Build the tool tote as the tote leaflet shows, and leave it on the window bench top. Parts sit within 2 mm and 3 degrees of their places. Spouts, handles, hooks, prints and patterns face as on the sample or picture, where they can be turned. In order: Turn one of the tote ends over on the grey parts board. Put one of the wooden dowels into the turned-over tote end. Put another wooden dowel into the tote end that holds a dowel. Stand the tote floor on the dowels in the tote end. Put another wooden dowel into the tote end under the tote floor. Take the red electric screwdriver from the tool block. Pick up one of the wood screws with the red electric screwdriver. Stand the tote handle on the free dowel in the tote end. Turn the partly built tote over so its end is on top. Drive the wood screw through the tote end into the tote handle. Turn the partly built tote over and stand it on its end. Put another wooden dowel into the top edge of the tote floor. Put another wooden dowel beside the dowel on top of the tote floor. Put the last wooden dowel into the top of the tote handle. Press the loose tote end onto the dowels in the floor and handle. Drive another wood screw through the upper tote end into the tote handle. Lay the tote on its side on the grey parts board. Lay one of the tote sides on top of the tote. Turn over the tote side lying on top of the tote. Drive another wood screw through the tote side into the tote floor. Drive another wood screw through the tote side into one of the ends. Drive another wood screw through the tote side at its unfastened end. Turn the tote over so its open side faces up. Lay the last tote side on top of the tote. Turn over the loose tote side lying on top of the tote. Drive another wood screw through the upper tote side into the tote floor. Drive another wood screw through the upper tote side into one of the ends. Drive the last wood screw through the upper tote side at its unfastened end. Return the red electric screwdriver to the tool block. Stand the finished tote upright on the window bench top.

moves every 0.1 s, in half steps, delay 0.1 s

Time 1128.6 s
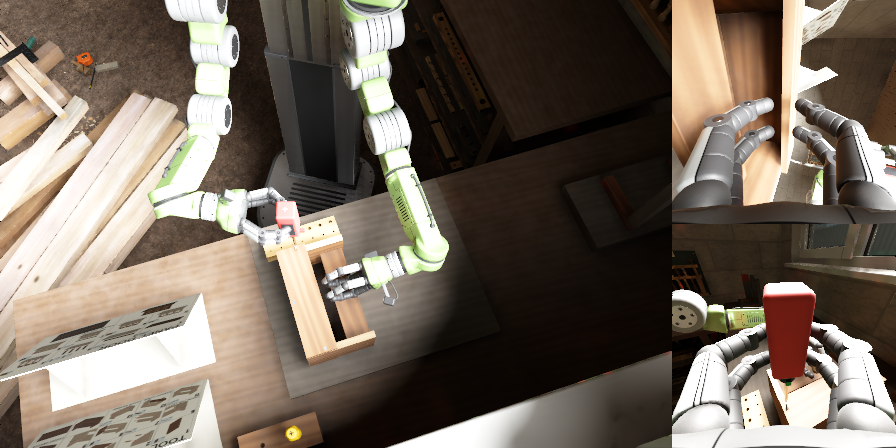C568 R470764356598515487487498401034t518478644i518529647m482529647r482478644e417780436 L494809329407524471477403493023t519519647i518480646m482481646r482519647e528773418

hold
R498506502
hold
hold
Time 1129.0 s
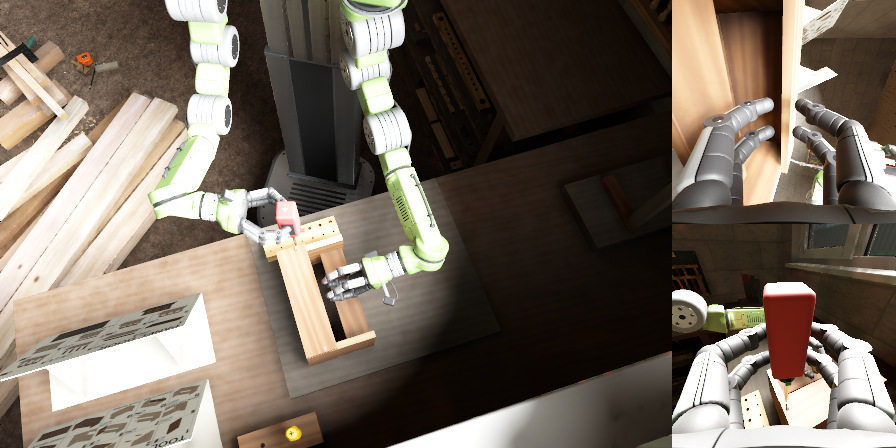C568 R470764356598515487487498401034t518478644i518529647m482529647r482478644e417780436 L494809329407524471477403493023t519519647i518480646m482481646r482519647e528773417

hold
hold
R500504500
R498502500
